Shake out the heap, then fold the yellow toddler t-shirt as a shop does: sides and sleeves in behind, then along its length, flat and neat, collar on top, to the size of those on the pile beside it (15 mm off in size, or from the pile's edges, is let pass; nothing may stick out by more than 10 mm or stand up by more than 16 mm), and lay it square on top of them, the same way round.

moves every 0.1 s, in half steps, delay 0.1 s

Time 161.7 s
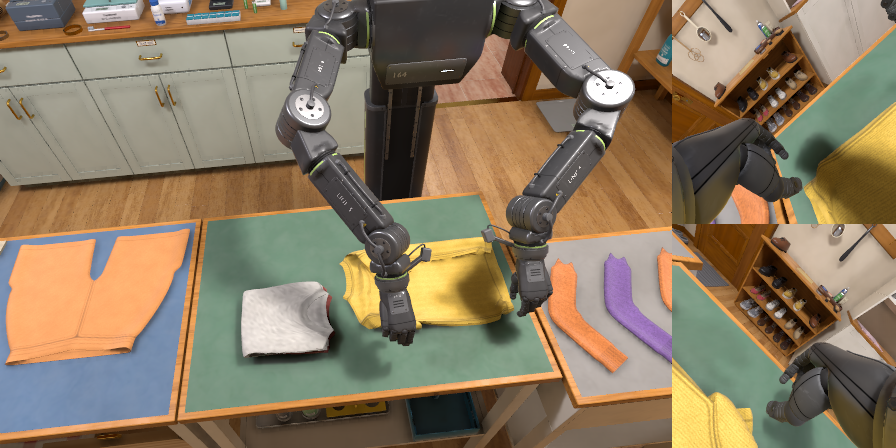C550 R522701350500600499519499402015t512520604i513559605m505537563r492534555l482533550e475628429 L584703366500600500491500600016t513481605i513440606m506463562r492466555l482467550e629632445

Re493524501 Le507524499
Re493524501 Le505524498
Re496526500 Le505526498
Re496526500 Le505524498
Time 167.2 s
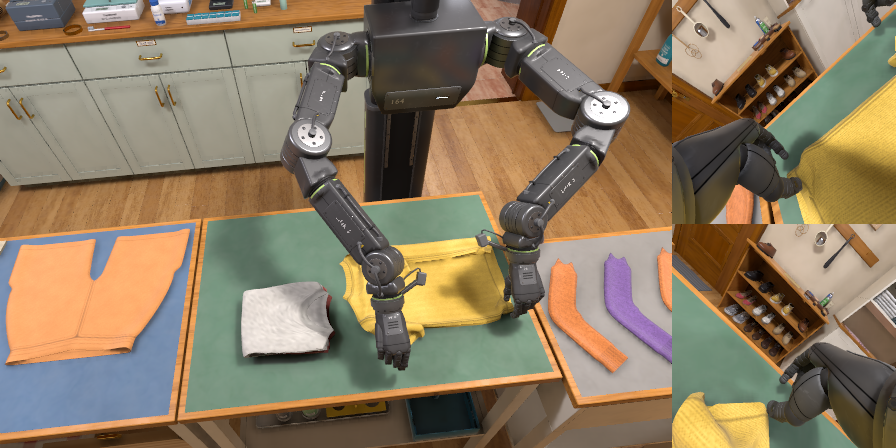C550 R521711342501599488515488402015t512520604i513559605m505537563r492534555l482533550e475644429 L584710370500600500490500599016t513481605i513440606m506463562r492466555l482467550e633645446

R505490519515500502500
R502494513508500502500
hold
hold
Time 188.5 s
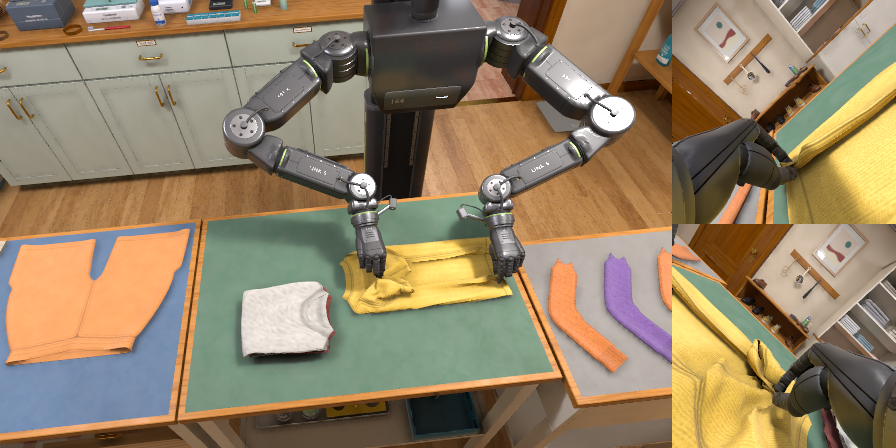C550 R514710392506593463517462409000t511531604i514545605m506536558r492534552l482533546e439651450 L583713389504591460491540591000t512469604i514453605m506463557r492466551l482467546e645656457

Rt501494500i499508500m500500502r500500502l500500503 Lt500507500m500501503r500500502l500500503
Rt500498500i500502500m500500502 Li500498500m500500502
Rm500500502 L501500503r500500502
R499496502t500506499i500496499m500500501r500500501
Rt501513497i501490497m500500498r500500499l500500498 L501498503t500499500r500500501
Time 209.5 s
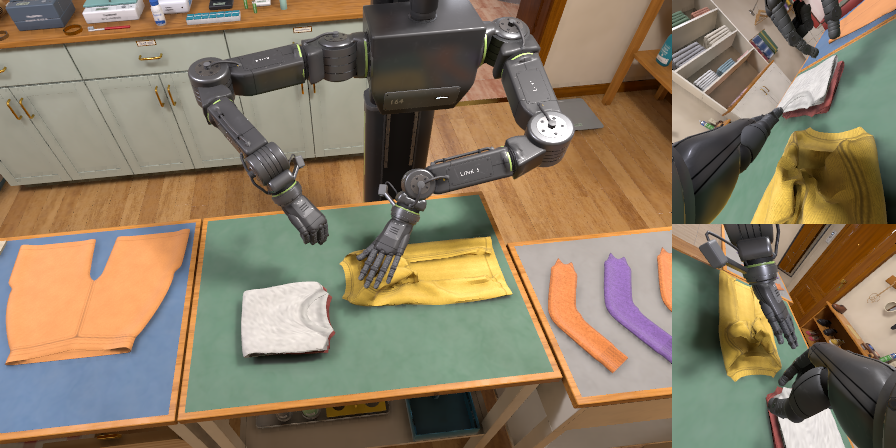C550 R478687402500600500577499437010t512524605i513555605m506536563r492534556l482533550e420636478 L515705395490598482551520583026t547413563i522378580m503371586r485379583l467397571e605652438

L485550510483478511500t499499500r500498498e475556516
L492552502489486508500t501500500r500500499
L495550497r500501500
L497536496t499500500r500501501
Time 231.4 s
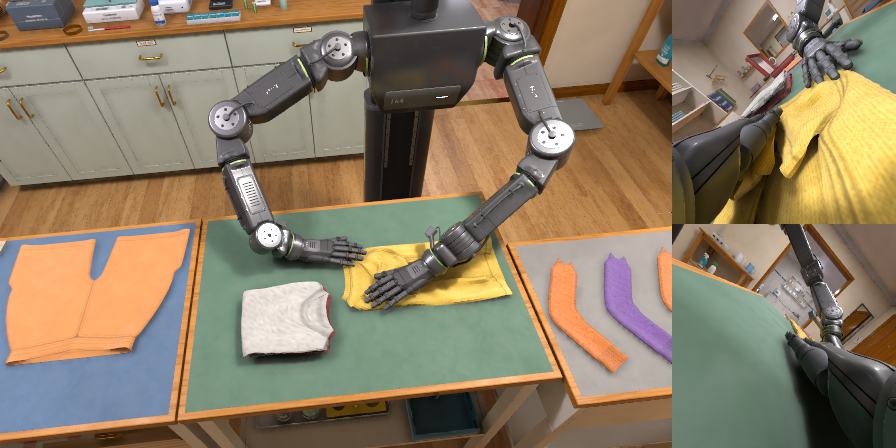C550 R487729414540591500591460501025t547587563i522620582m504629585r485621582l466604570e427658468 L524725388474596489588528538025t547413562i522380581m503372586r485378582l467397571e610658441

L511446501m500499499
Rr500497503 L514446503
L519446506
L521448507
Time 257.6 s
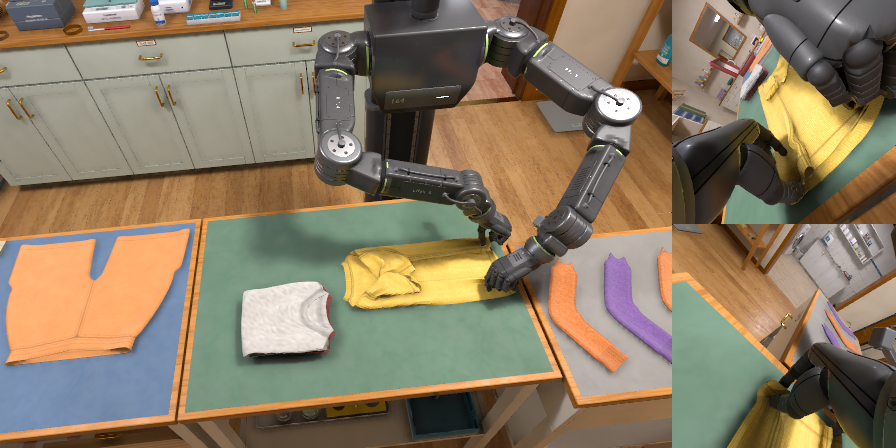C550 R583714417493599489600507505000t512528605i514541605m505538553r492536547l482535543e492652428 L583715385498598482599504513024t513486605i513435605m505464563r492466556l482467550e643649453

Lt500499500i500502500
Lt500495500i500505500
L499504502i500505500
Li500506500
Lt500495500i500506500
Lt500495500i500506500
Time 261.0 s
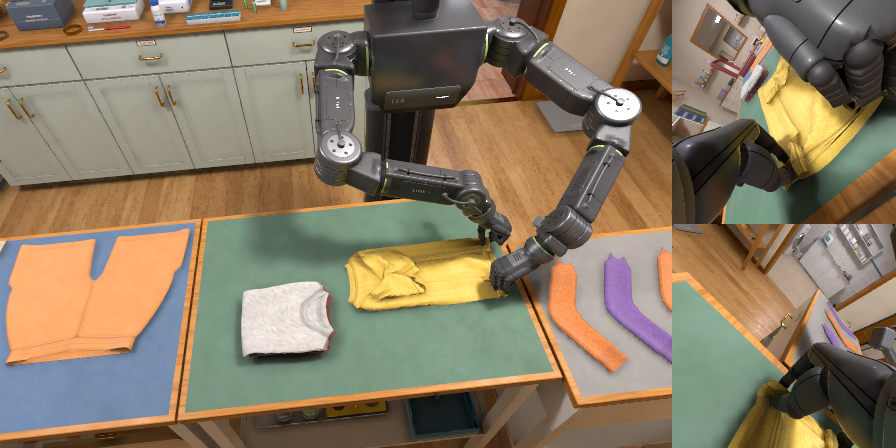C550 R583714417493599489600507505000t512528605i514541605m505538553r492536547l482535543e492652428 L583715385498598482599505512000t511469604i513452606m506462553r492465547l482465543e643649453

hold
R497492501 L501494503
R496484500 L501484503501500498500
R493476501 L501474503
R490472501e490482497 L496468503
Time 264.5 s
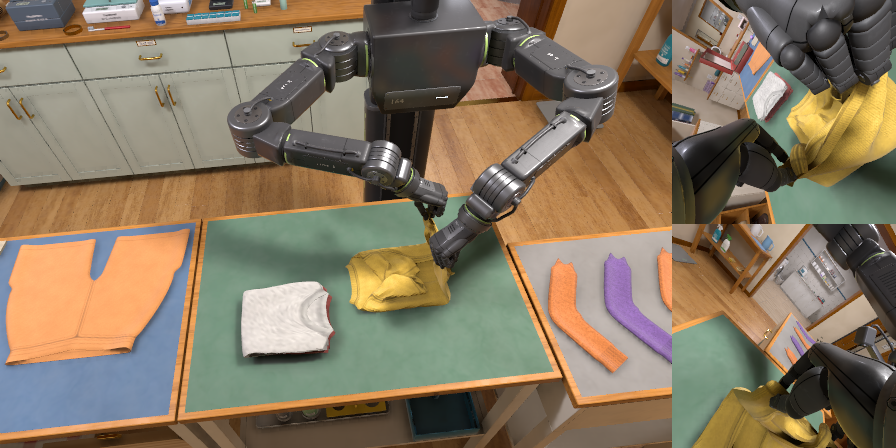C550 R542682412515598490599486508000t512527605i514541605m505538553r492536547l482535543e446642442 L546686381515597482598488516000t511469605i513453606m506462553r491464547l482465543e616626440

R440508496499500493500e457508540 L448508499498498495500
R440514496499500493500e462508539 L448510499500498496500
R442518497501498494500e465510538 L448514499500500496500
R445518497502498492500e468512537 L449516497498500495500
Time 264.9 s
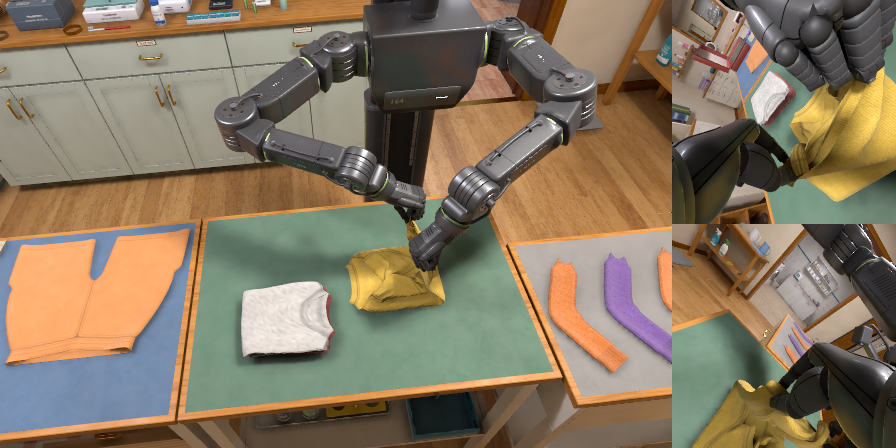C550 R532684411519598490598481508000t512528605i514541605m505538553r492536547l482535543e437644450 L536687380519597482597484517000t511469605i514453606m506462553r491464547l482465543e606627438

R446522498502498492500 L451520498498500495500
R449522497501500494500 L455520498498498495500
R466518499 L470514501
R484508500
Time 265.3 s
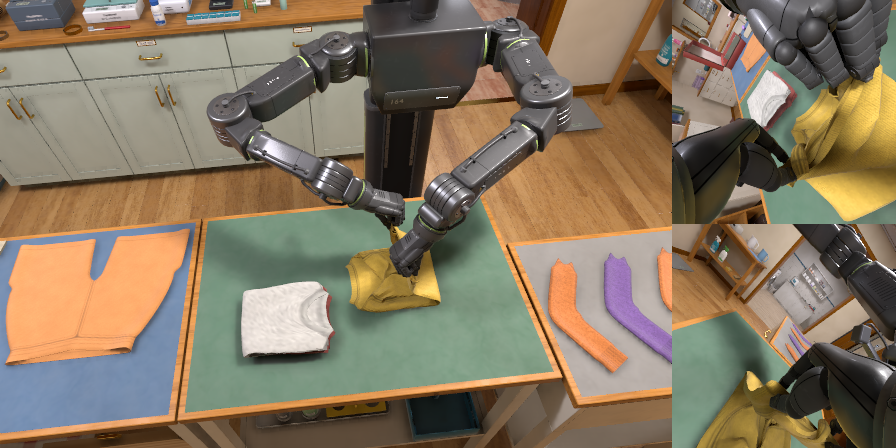C550 R522687410524597491597477508000t512528605i514541605m505538553r492536547l482535543e432646456 L527690379522596482597481517000t511469605i514453606m506462553r491464547l482465543e596629437

hold
hold
hold
hold
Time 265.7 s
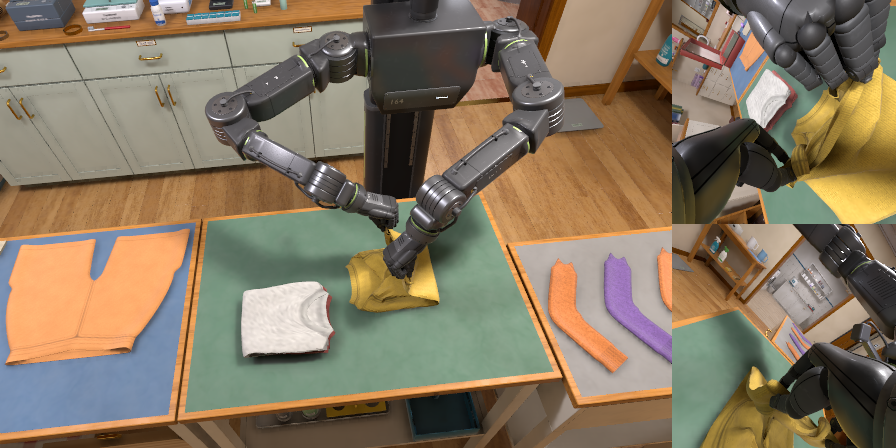C550 R520689410524597491597476508000t512528605i514541605m505538553r492536547l482535543e431646458 L526691379523596482596480517000t511469605i514453606m506462553r491464547l482465543e594630437

R503500502 L503500502
hold
hold
R503498502
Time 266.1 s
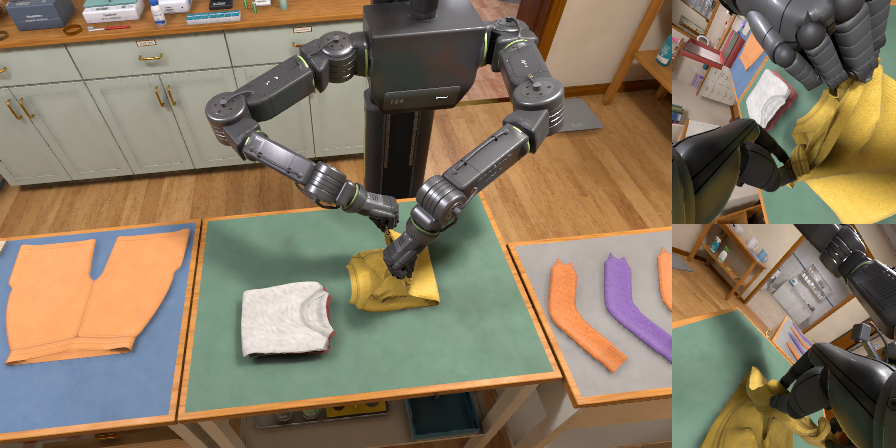C550 R520689410524597491597476508000t512528605i514541605m505538553r492536547l482535543e431646457 L526691379523596482596480517000t511469605i514453606m506462553r491464547l482465543e594630437

hold
L503498504
hold
R503498502
R507498504 L505498503 B500498500
R510498503 L510498503 B500496500
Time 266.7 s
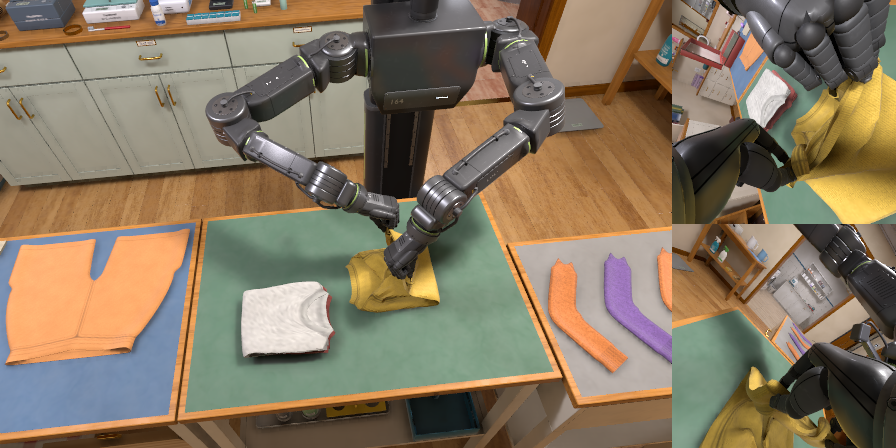C550 R520689410524597491597476508000t512528605i514541605m505538553r492536547l482535543e431646457 L526692379523596482596480517000t511469605i514453606m506462553r491464547l482465543e594630437

R511498504 L514498503 B500495500
R516500504 L516498504 B500493500
R523498504 L522498505 B500491500
R525498505498500499500 L525498505 B500490500
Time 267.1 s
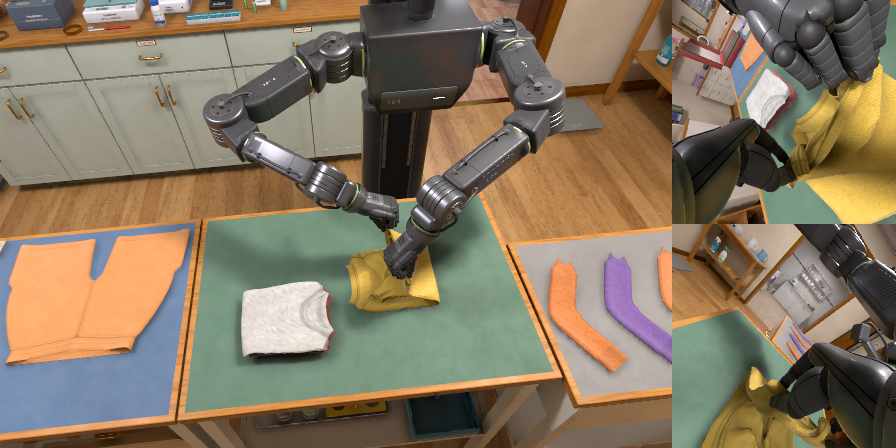C550 R520689410524597491597476508000t512528605i514541605m505538553r492536547l482535543e430646456 L526691379523596482596480517000t511469605i514453606m506462553r491464547l482465543e594630437

R528498504 L529498505501500498500 B500489500
R533500507 L534498505 B500487500
R536500506 L536498506 B500486500
R536498506 L536498506 B500485499
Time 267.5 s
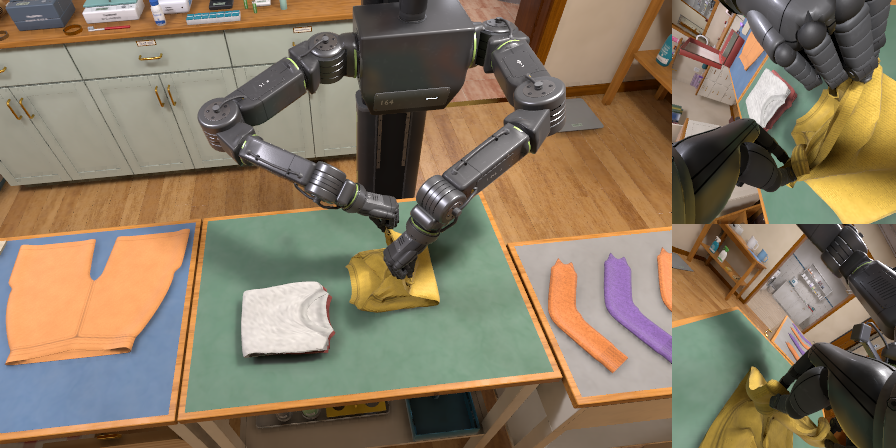C550 R520689410525596491597476508000t512528605i514541605m505538553r492536547l482535543e427647453 L526691379523596482596480517000t511469605i514453606m506462553r491464547l482465543e594629436

R538498505 L538498505 B500484499
R540498506 L540498506 B500483500
R543498505 L543498505e534494505 B500483500
R543498505 L543498505e532496504 B500483500
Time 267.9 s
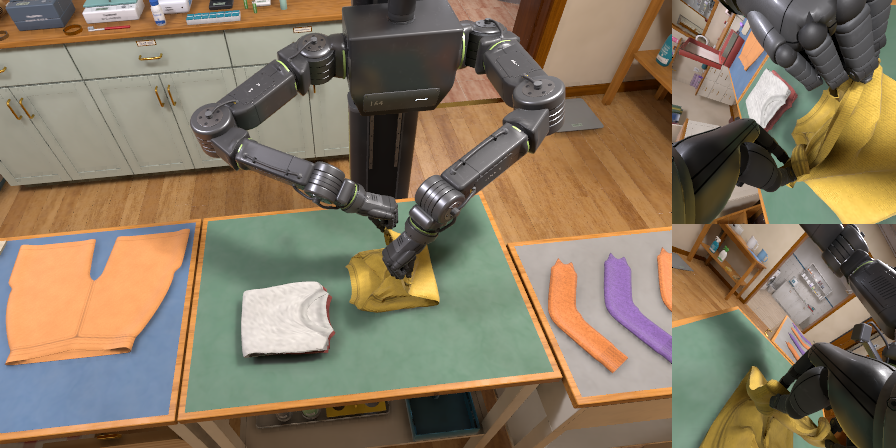C550 R519689410525596491597476508000t512528605i514541605m505538553r492536547l482535543e424647449 L525691379523596482596480517000t511469605i514453606m506462553r491464547l482465543e593629436

R542498507 L543500505e535496508 B500483500
R542498507 L542500507e533498507 B500484500
R540498506 L540500506 B500484500
R540498506e527494476 L540496506 B500485500
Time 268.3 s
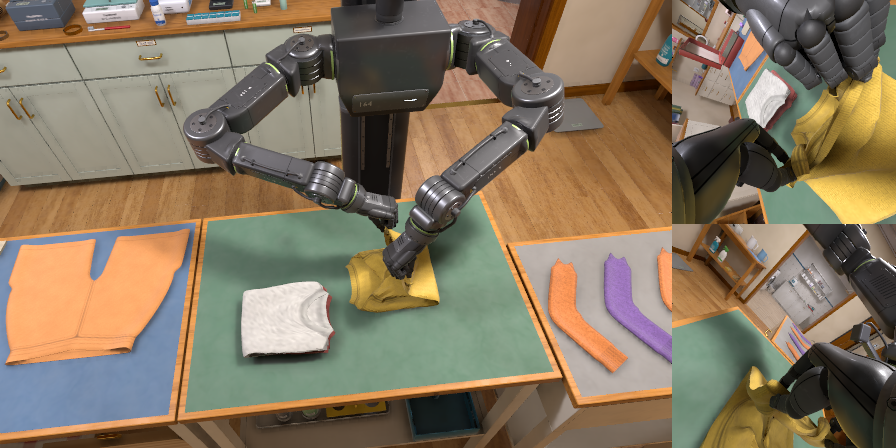C550 R519689410525596491597476508000t512528605i514541605m505538553r492536547l482535543e421648444 L525692379523596482596480517000t511469605i514453606m506462553r491464547l482465543e592627437

R536500506 L538498505 B500485500
R534500505 L536498506 B500486500
R532498504 L531498506 B500487500
R528498504 L528498504 B500489500
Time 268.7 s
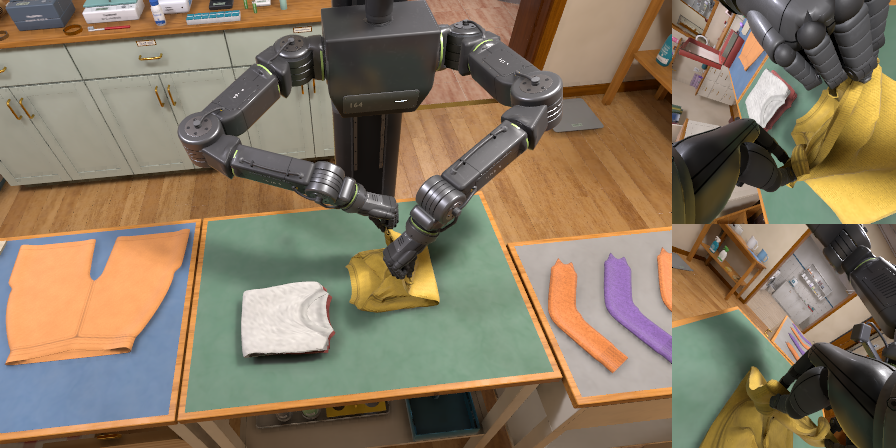C550 R520689410525596491597476508000t512528605i514541605m505538553r492536547l482535543e419647440 L526691379523596482596480517000t511469605i514453606m506462553r491464547l482465543e592627437

R525498505 L525498505 B500491499
R522498505 L522500505 B500492500
R518498505 L518498505 B500494500
R514498503 L512498502 B500495500
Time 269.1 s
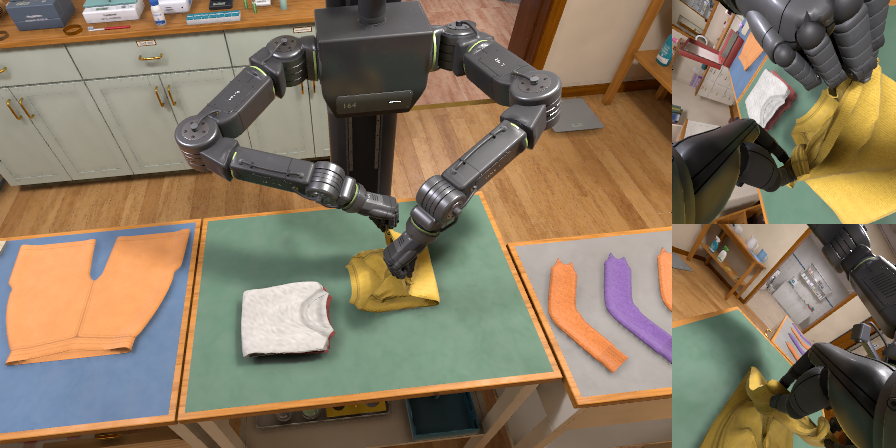C550 R520689410525596491597476508000t512528605i514541605m505538553r492536547l482535543e418647438 L526691379523596482596480517000t511469605i514453606m506462553r491464547l482465543e591627438

L508498502
hold
hold
R488508500499500497500 L488506500
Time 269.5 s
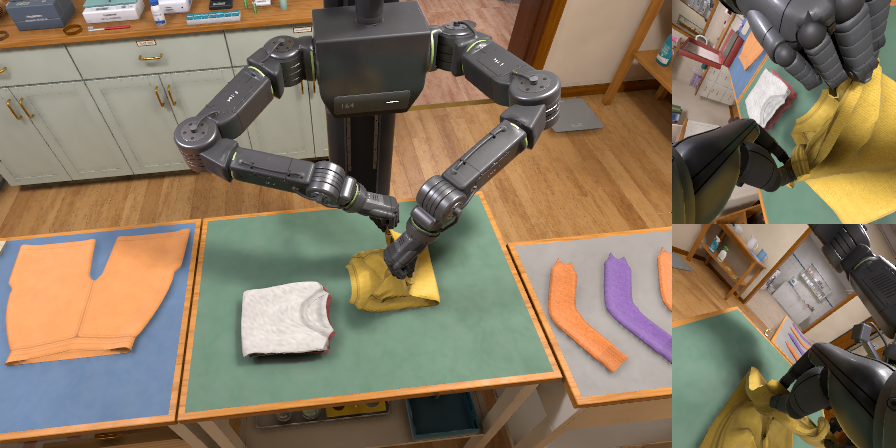C550 R520689410525596491597476508000t512528605i514541605m505538553r492536547l482535543e418647437 L526691379523596482596479517000t511469605i514453606m506462553r491464547l482465543e591627438

R471520498501498494500 L473516499501500498500
R460528498500498491500 L463524497
R458532497500498491500 L463526497500500496500
R463534497499500493500 L468528496
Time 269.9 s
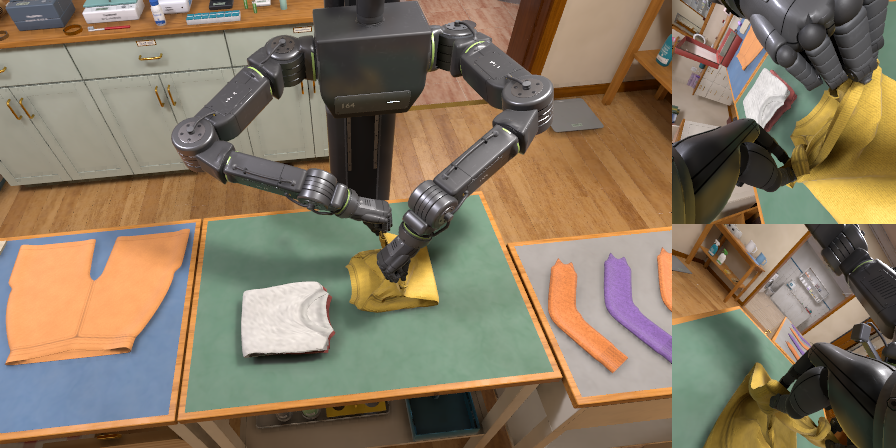C550 R515692409528595491596472509000t512528605i514541605m505538553r492536547l482535543e415650439 L522694378524596483596479517000t511469605i514453606m506462553r491464547l482465543e587629437

R467536498501498494500 L471528498499498497500
R470536500501498494500 L474530497499498497500
R471538498501498494500 L474532497
R473540499501500494500 L476534498499500497500
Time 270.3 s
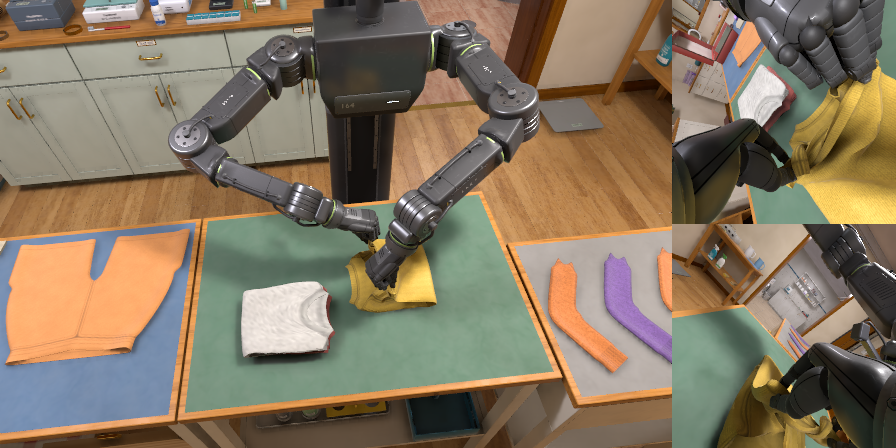C550 R510698408533594492594468509000t512528605i514541605m505538553r492536547l482535543e411654444 L516700377526595483596477518000t511469605i514454606m506462553r491464547l482465543e581632435

R473542499499500493500 L478536499500500496500
R477544501499500493500 L482538499
R481542501499500493500 L484536500499500497500e466518495
R488530500 L490526501e477514496
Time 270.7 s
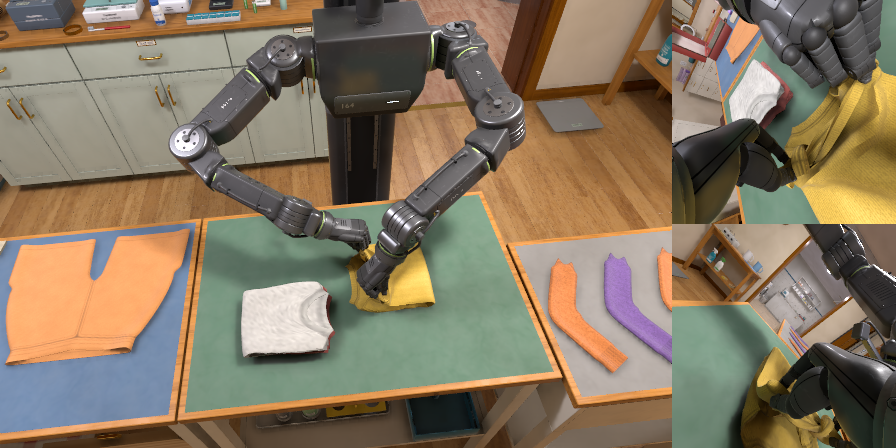C550 R505706408537593492593464510000t512528605i514541605m505538553r492536547l482535543e408660448 L512706377529594484595474518000t511469605i514454606m506462553r491464547l482465543e575636434

Re501506503 L495512502498500499500
hold
hold
R501500503
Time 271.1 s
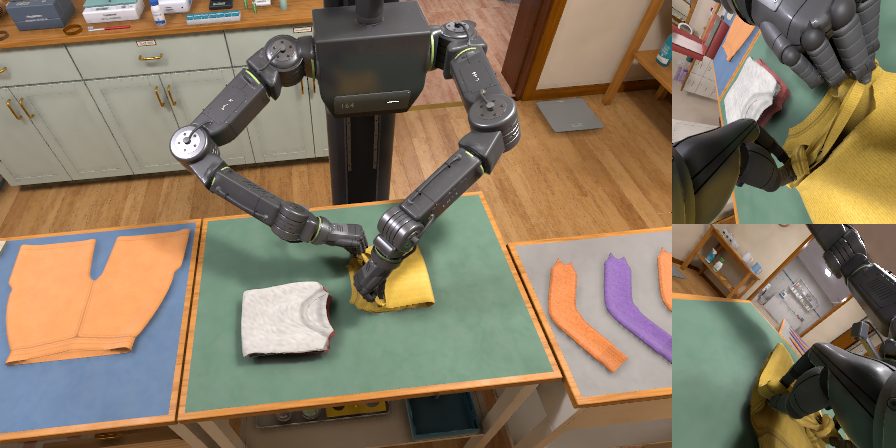C550 R504709408538592492592463509000t512528605i514541605m505538553r492536547l482535543e408662450 L511709377529594484595474518000t511469605i514454605m506462553r491464547l482465543e573637434

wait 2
R501502503500500504500 L501500503500500504500
R499504502500500509500 L499504502498500508500
R499506502500500512500 L499506502499500511500
R500506500501500510500 L500506500499502511500
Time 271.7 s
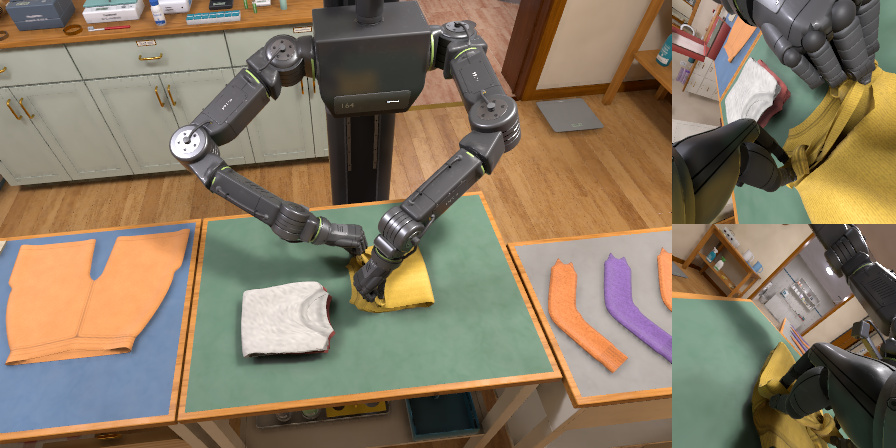C550 R503710408536593492593465509000t512528605i514541605m505538553r492536547l482535543e408661449 L511709377527595483595476518000t511469605i514454606m506462553r491464547l482465543e573638434

hold
hold
R501498503499500502500 L501498503
hold
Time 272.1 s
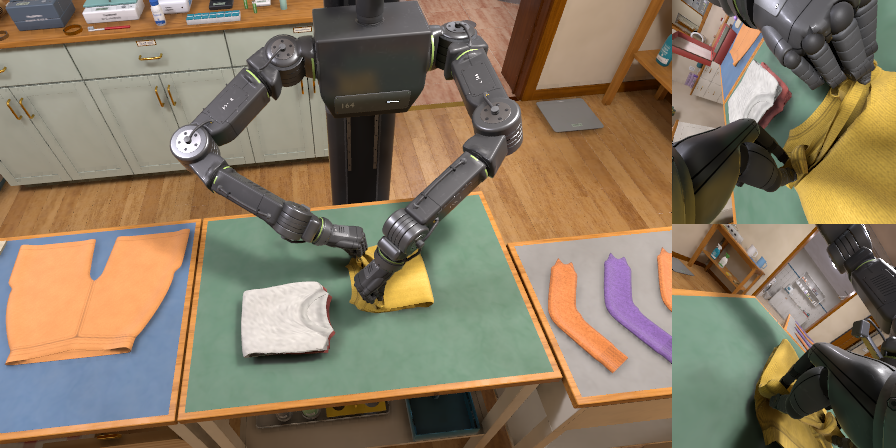C550 R503711407532594493594468509000t512528605i514541605m505538553r492536547l482535543e409660448 L511710376523596483596480517000t511469605i514454606m506462553r491464547l482465543e575639434

hold
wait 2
Rt503518494i503485493m500500501 L499498502t503484493i503516493r500500501
R499498502t502507497i501499498m500499504r500500502l501498502 L496498503t502495497i501504497m500501504r500501503l501501502
R496498503t501494500i499515501m500501506r500497505l501498505 Lt501509500i499490500m500501508r501502507l501501504
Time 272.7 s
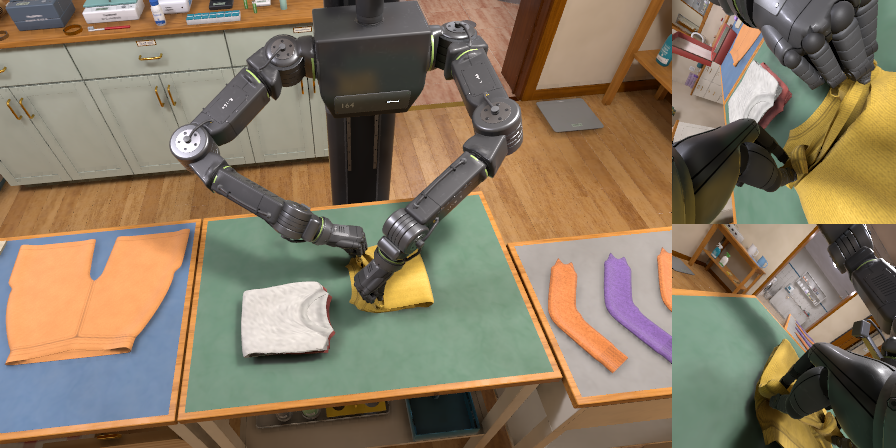C550 R503710407532595492595469509000t512528605i514541605m505538553r492536547l482535543e409660448 L511710376523596483596480517000t511469605i514454606m506462553r491464547l482465543e575639434

Rt501489500i499519500m500500508r500497506l501498506 L496498503t501513500i499485500m500500505r500501505l501502506
R496498503t500487500i498520500m500498504r500499505l500499504 L496498503t501514500i499485500m500500502
R497498501t500493500i499510500m500499503r500500503l500500503 L496498503t500507500i499492500m500500502r500500502l500500503
R497498501t500498500i499502500 L496498503i500498500m499500503l500500501
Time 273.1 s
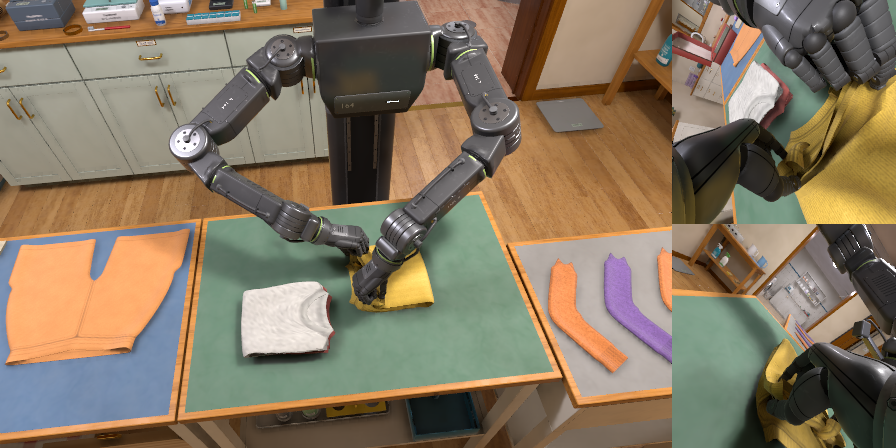C550 R502710408532595492595469509016t513519605i513559605m505537561r492534553l482533549e408660449 L510710376523596483597480517017t513481604i513440605m506463559r491466553l483467548e574639434

R497498501r500500501 L496498503l500500501
R496498503r500500501 L496498503r500500501
R496498503 L496498503m500500501
hold
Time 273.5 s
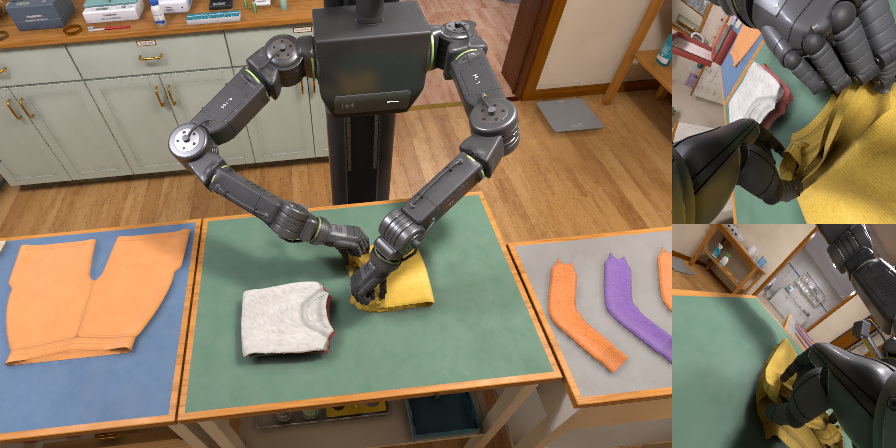C550 R501710407532595492595469509020t513517604i512562605m505536562r492534555l482533550e408660449 L509710376523596483597480517020t512483604i513438605m505463562r492466555l482467550e573640434

hold
hold
hold
R501488503498502503500 L502488501498500503500
R499476502498502508500 L502476501498502508500
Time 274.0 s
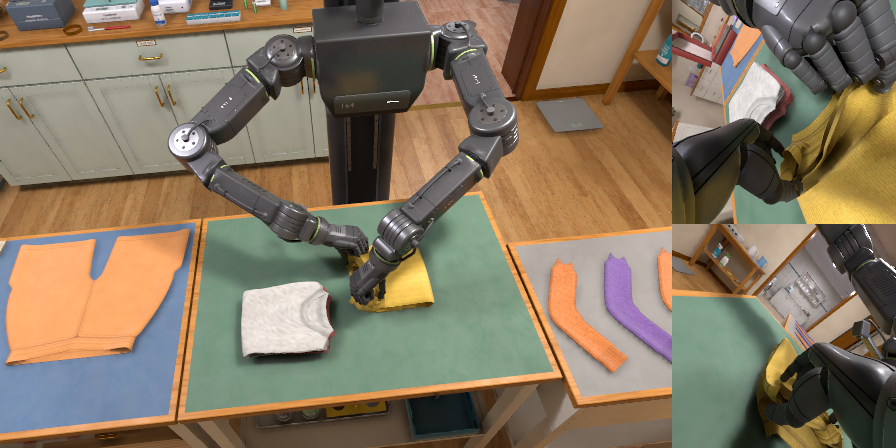C550 R501710407532595492595469509020t513517604i512562605m505536562r492534555l482533550e408660449 L508710376523596483597480517020t512483604i513438605m505464562r492466555l482467550e573640434

R499468502499502511500 L503466504498502512500
R501464503499502511500 L503464504498502512500
R502464501499502511500 L503466504498502512500
R502466501499502511500 L502468501499502511500
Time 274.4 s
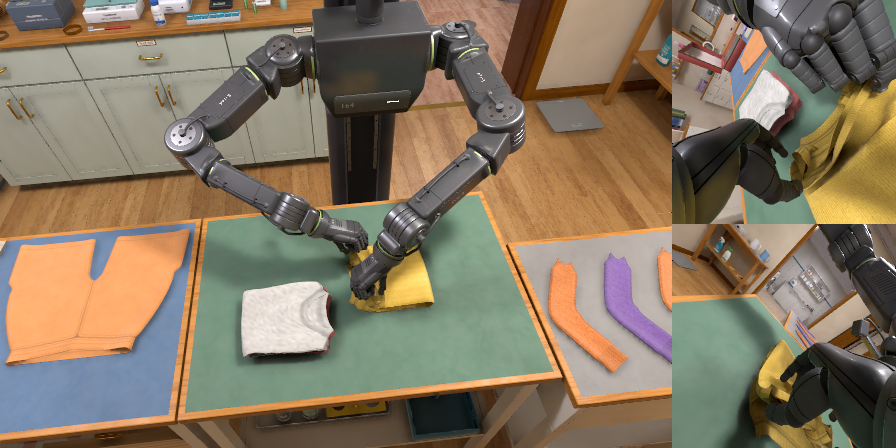C550 R500705407526596491596475508020t513517604i512562605m505536562r492534555l482533550e407656448 L508705376516597481598487516020t512483604i513438605m505464562r492466555l482467550e576638434

R502478501e504478489 L501478503
R501488503500500504500
L503496504
R501498503
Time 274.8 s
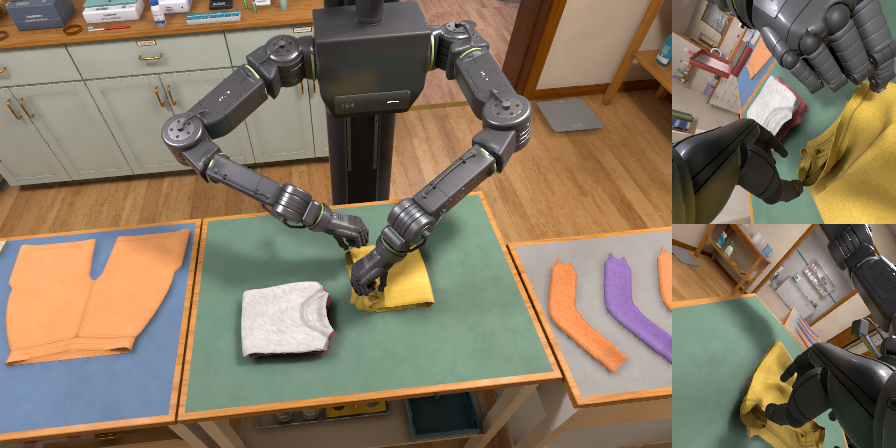C550 R500702407522597490597479508020t513517604i512562605m505536562r492534555l482533550e407652447 L508702376512597480598491516020t512483604i513438605m505464562r492466555l482467550e579638435

hold
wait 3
R498492503502500501500 L526494507502500508500
R494486503504502500500 L550488512506498517500
R489482503504502500500 L569482516507498524500e583512523
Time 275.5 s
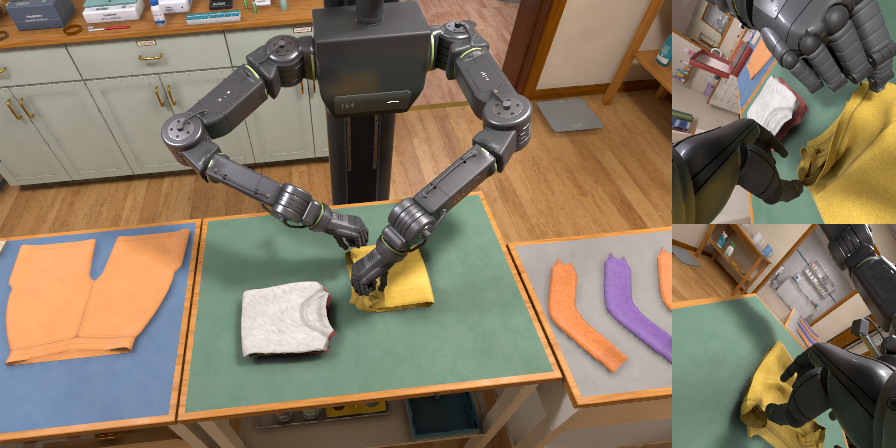C550 R500701407522597491597479508020t513517604i512562605m505536562r492534555l482533550e407652447 L509701376512597481598491516020t512483604i513438605m505464562r492466555l482467550e580638435

R488482505506502501500 L573482518509496525500e583516528
R486482504506502501500 L572482519509496525500e577520529
R486484504507504499500 L568486517508496523500
L549488511505498516500
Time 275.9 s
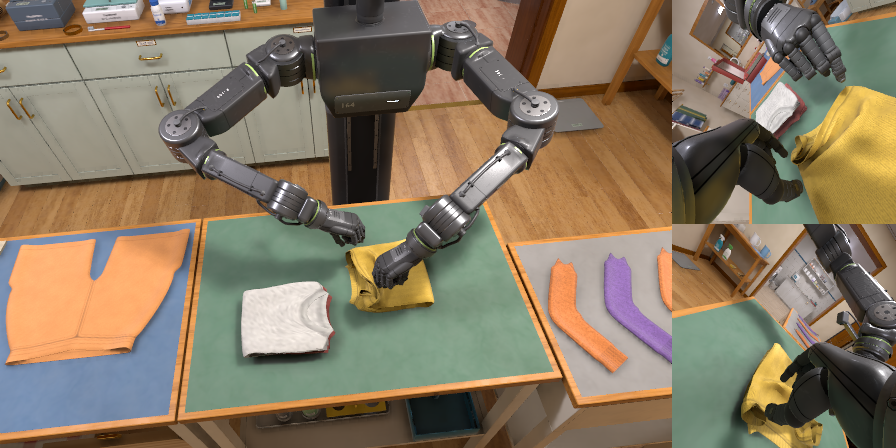C550 R498698408521598494598479506020t513517604i512562605m505536562r492534555l482533550e405650448 L520699379497599485598505518020t512483604i513438605m505464562r492466555l482467550e595640439

R496494503
hold
hold
hold
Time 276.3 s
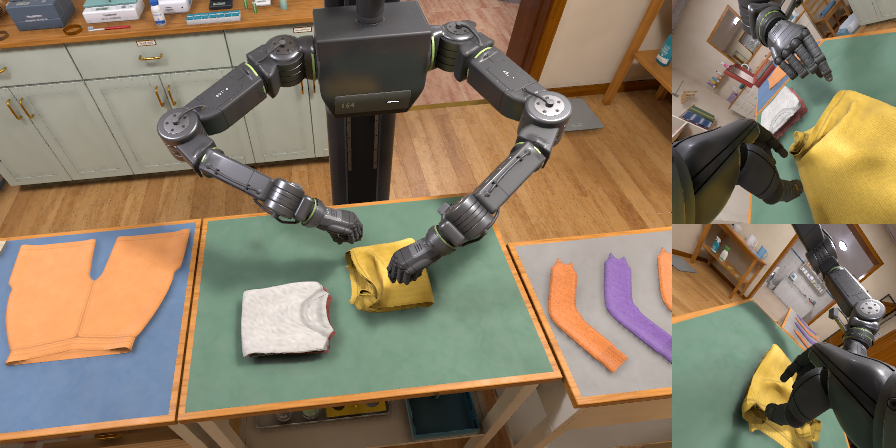C550 R497697408522598496598479504020t513517604i512562605m505536562r492534555l482533550e405650449 L526697380490599487598512519020t512483604i513438605m505464562r492466555l482467550e601642443

hold
hold
Lt504498500i500497500m500500501
Lt524486498i500486500m500499512r500501506l500500501
Lt541469488i502465493m498475538r499494527l500500512
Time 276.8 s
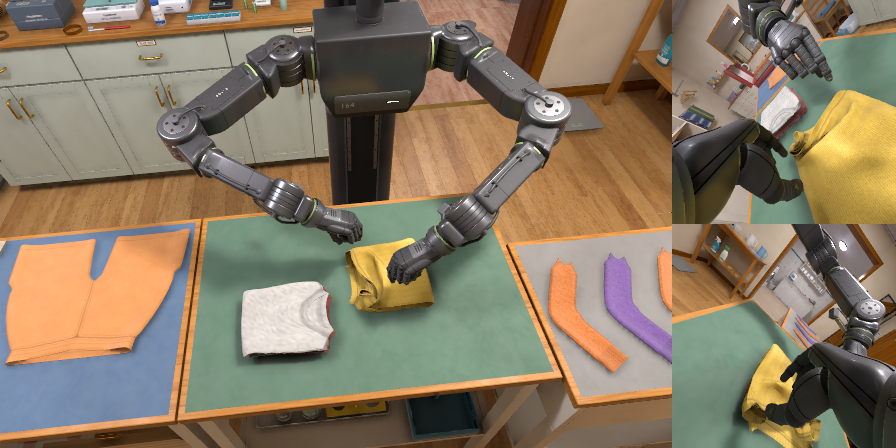C550 R497697408522598496598479504020t513517604i512562605m505536562r492534555l482533550e405650449 L526697380491599487598512519020t515482604i513436605m505464564r492466555l482467550e601642443

L501498503t539454474i508451481m498431536r495460544l494482533
Lt516448464i507460479m499416511r495423527l485446531
Lt494458468i507479485m501438487r495424500l482436510
Lt488476481i504493493l490450487
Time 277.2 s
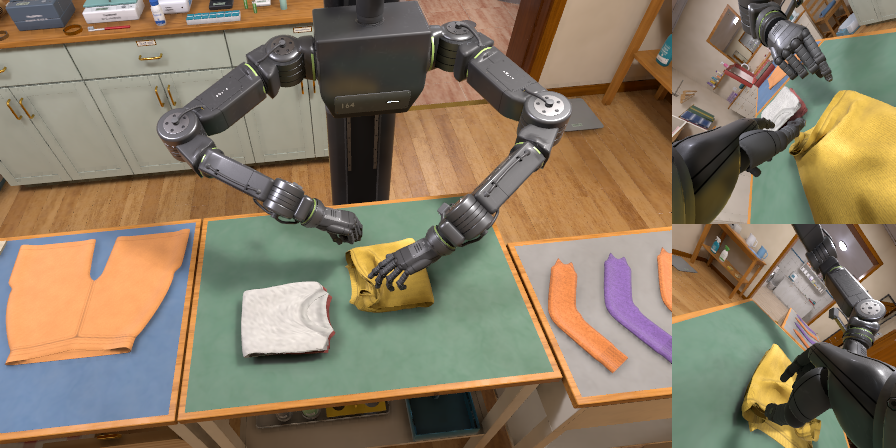C550 R497697408522598496598479504020t513517604i512562605m505536562r492534555l482533550e405650449 L526697380491599487598512519030t560430574i519385587m503389600r487410601l472433589e601642443

L501498503i502497496m500491492r499486490l498481488
Lt496497499m500495495r499493493l501493494
Rt504502500i500503500m500500501 Lt497498500m500496496l500497497
Rt524514498i500516499m500500512r500499504l500499501 Li500499499r500496496
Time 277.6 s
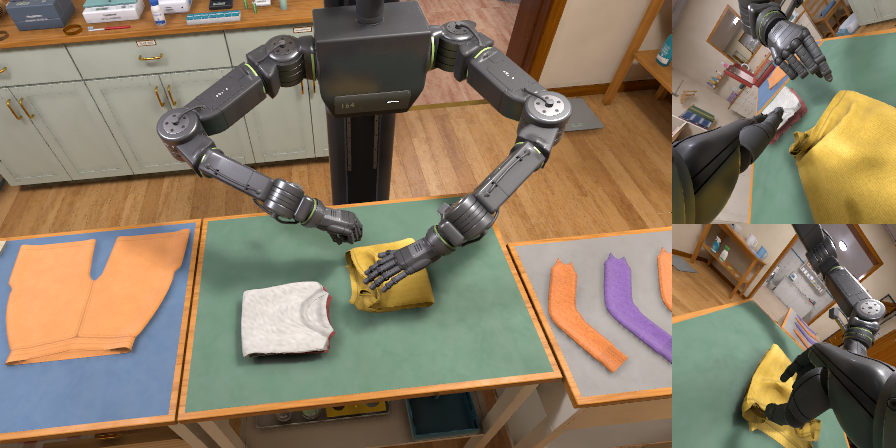C550 R497697408522598496598479504020t513517605i512562605m505536562r492534555l482533550e405650449 L526697381491599487598512519025t549414562i522380582m504373587r485381584l466399574e601642443

Rt541531488i504540491m498524538r499508529l500498511 Lt498500501l500498498
Rt539546473i506546483m498568537r495543545l493517533 Lt499500500
Rt516552464i508536482m499585512r494580525l485554531
Rt493542468i507518488m501563488r495574500l481568507
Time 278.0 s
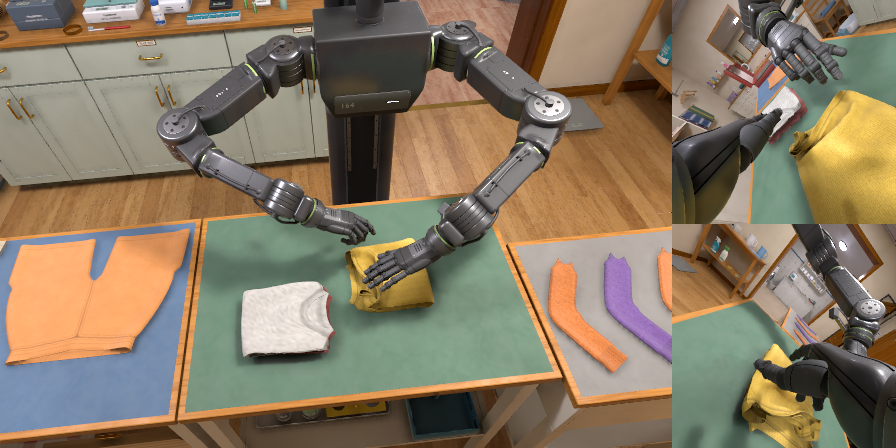C550 R497697408522598496598479504027t559554587i517606594m503580607r489557598l481539576e405650449 L526697381491599487598512519025t546413563i522379581m504371586r485378582l466397571e601642443

Rt487525481i504508493m501526485r498541485l489549490
Rt493508494i502504496m500509492l498519489
Rt495502500i501503496m500506494r500507493l502507494
R500508504501500498500t497501500r500506494 L511508504503500504500
